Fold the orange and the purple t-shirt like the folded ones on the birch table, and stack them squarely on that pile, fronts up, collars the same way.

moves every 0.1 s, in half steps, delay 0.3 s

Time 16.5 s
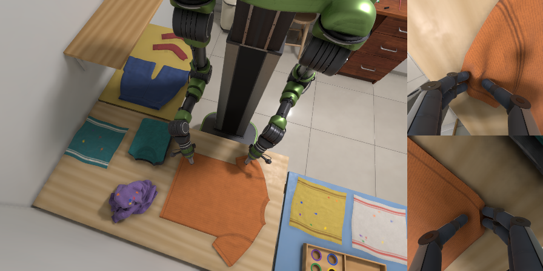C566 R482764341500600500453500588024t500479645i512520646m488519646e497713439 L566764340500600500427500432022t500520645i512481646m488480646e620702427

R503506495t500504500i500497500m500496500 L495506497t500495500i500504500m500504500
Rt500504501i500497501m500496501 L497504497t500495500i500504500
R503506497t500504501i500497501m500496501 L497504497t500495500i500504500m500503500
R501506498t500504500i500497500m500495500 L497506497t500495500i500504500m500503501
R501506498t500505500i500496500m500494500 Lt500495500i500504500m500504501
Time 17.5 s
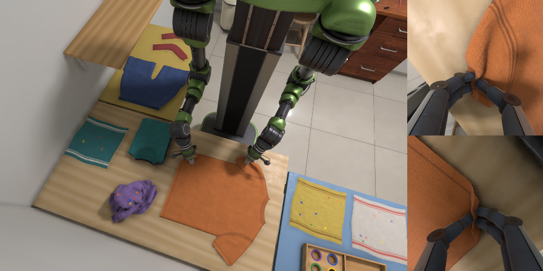C566 R483764339500600500453500588002t500490646i512511646m488507647e496713438 L564764338500600500427500432000t500508646i512492647m488490647e619703425

R500506500i500493499 Lm500506499
Ri500493499m500499499 L500504500m500506499
Ri500496499 Lt500490496i500509497m500506497
Rt500509496i500493497m500492497 Lt500483491i500515494m500512494
Rt500517491i500488493m500485493 Lt500477486i500520491m500517490
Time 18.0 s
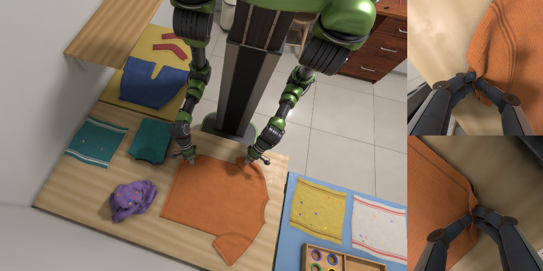C566 R483764339500600500453500588000t500489646i512506647m488506647e496713438 L564764338500600500427500432000t500508646i512493647m488494647e620703425

Rt500523487i500483490m500480490 Lm500517491
Ri500483491m500481490
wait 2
R500500500502502500500 L500494500502500500500
R500498500504502499500 L500482500503500497500
R500494498506504499500 L499472496507500496500
R498492499508504500500 L499466494507500496500
R498490499510504500500 L498462490510498498500
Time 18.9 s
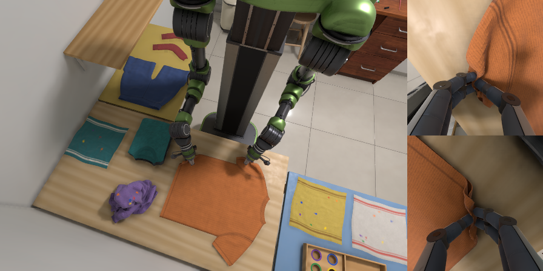C566 R483764339500600500453500588000t500490645i512505646m488505647e496713438 L564764338500600500427500432000t500507645i512494647m488496646e619703425

R497488497510504500500 L497460488510498498500
R499488496510504498500 L494460485510498498500
R499488494510504498500 L494458481509500496500
R499488494510506498500 L493458477509500496500
R498486490510506500500 L492456473511500495500
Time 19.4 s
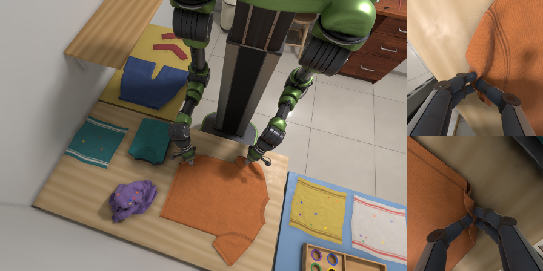C566 R483763339501600506456495589000t500490645i512505646m488505647e495714434 L564757337502600506428506431000t500507645i512494647m488496646e617706421

R497486488512506499500t500522489 L490458467511498495500
R495486489512506499500 L489458463511498495500
R495486487512506497500 L488462458511498495500
R495486487512506497500 L486462456511498495500
R494488485514506497500 L484464450511498495500
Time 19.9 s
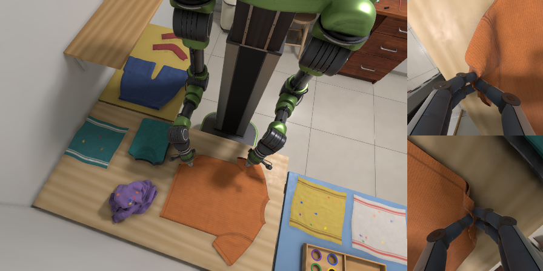C566 R482760337502599514459488590000t500490645i512505646m488505647e494715428 L562748332505599513428513432000t500507645i512494647m488496646e610711411

R494488483514506499500 L484468448513498495500
R494490483514506499500 L483472444513498495500
R494490483512504499500 L483476442513500495500
R494492483512506499500 L482480441512500497500
R494492483512506497500 L482484439512498497500
